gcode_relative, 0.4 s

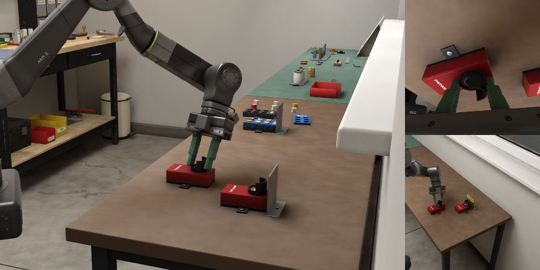R 597 -111 902, -37 -29 -88, 60 -80 1, 40. Base. Camera 187 -1327 1341, 31 91 -27, 95 -32 1

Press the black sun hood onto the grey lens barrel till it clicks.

G91 G1 X0.0 Y0.0 Z-2.8 A0.0 B0.0 C0.0 S31.0
